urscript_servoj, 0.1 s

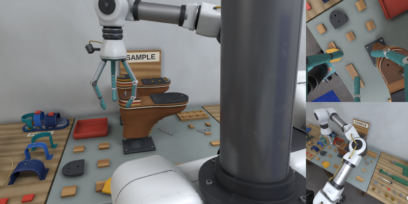R joints 129 19 -97 80 -63 95 -53, 552 34 237, 0 4 -100, 41 -91 -3, 71, tips 0 -41 199, 37 21 199, -36 21 199. Torso joints 211. Base. Camera -55 122 485, 87 -32 -38, -34 -94 0
servoj([2.2504, 0.3352, -1.7006, 1.3928, -1.1062, 1.6559, -0.9325])
rq_move(151)
set_thumb([0.000, -0.041, 0.199])
set_index([0.037, 0.021, 0.199])
set_middle([-0.036, 0.021, 0.199])
set_torso([0.211])
set_base([0.000, 0.000, 0.0000])

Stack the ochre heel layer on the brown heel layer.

servoj([2.2335, 0.3747, -1.7360, 1.5717, -1.1039, 1.5156, -0.4748])
rq_move(152)
set_thumb([0.000, -0.042, 0.199])
set_base([0.000, 0.000, 0.0001])
